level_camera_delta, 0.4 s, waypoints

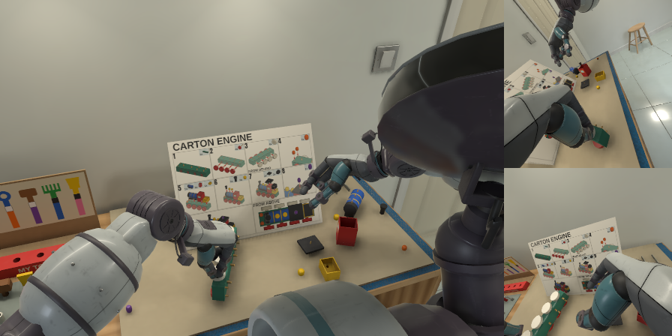R 158 616 790, -70 66 -28, -18 22 96, 34, tips 22 20 154, 21 95 155, 9 55 92. L -68 714 628, 0 100 2, -77 1 -64, 0, tips 18 -50 153, 25 -62 154, 9 -55 82. Base. Camera 822, 1 56 83, 100 -2 0

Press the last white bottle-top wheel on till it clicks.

R500499499500500500499t500501500i500500500m500500500 L500494500500500500500t506475491i504522490m500500502 B500500500
